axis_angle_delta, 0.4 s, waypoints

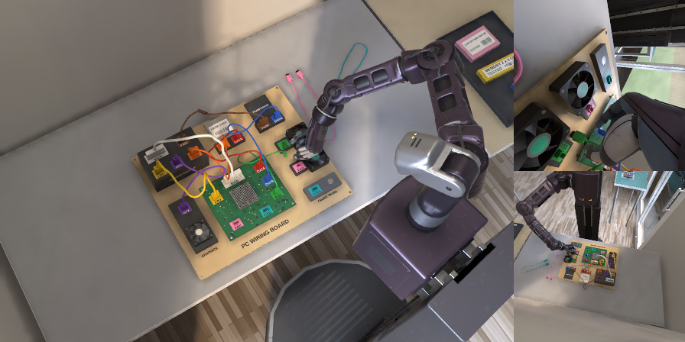R 433 -95 60, 48 55 -69, -86 46 -22, 16, tips 12 20 104, 13 59 105, 5 37 63, -8 34 55, -18 33 50. Base. Camera -14 502 1583, 28 -29 -92, -66 -75 3

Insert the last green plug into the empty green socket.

position: 1.3 1.7 -2.6; rotation: 0.59 0.79 -0.18 6.0; gripper: 1.6; thumb: 0.0 0.0 0.0; index: -0.1 0.0 0.0; middle: 0.0 0.0 -0.1; ring: 0.0 0.0 0.0; little: 0.0 0.0 0.0
base: 0.0 0.0 0.0
